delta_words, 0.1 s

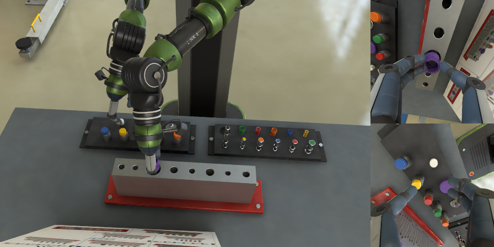R -178 756 669, 0 100 0, 47 0 88, 55, tips 0 -36 146, 12 35 147, -12 35 147. L -81 701 463, 0 100 3, 7 3 -100, 24, tips 0 21 145, 12 -20 146, -12 -21 147. Base. Camera 861, 0 77 64, 100 0 0

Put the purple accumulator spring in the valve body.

R right 0 tipaway 0 open 1t500500500i500500500m500500500 L right 1 down 1 near 1 close 15t500497499i500502499m500504499 B500500500
